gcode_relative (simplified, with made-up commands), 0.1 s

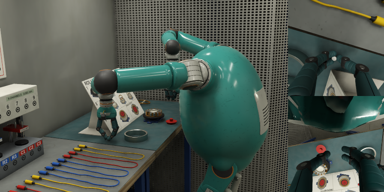R 214 -12 176, 0 1 -100, 1 100 1, 28, tips 0 -23 146, 12 22 147, -12 22 147. L 423 254 23, 1 1 -100, 93 36 1, 2, tips 0 9 145, 12 -7 146, -12 -12 146. Base. Camera -477 1485 577, 48 -84 -24, -87 -49 -3

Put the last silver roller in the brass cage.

T1 G91 G1 X0.0 Y0.0 Z0.0 A0.0 B0.0 C0.0 S28.0
T2 G91 G1 X0.0 Y0.0 Z2.9 A0.0 B0.0 C0.0 S0.0
